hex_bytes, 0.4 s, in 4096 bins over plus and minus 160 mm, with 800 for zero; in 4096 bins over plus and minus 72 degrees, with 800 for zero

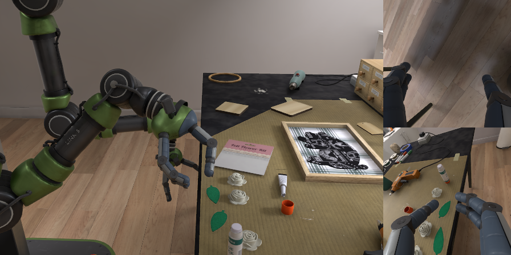R 8 335 533, 38 60 -71, -93 24 -28, 30, tips 0 -24 146, 12 23 146, -12 23 146. L -18 675 998, 49 86 -13, -82 41 -41, 126, tips 0 75 145, 12 -74 147, -12 -74 147. Camera 1187, 0 41 91, 100 0 0

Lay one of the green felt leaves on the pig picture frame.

79E7708CF7916B87FAC2C800800800800800800800800800800800800800800800000800800800800800800800800800
